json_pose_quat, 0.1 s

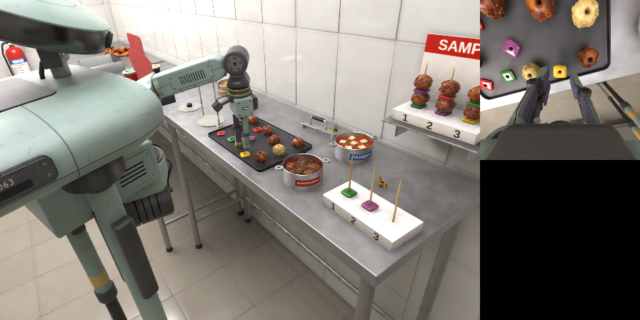R 617 34 63, 0 0 -100, -55 -83 -1, 37. Base. Camera -48 -569 536, 62 59 -52, 64 -76 -10
{"arm": {"position": [0.617, 0.034, 0.063], "rotation": [0.002, -0.957, 0.289, -0.002], "gripper": 0.037}, "base": [0.000, 0.000, 0.000]}

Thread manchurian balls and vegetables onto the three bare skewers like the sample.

{"arm": {"position": [0.617, 0.034, 0.056]}}
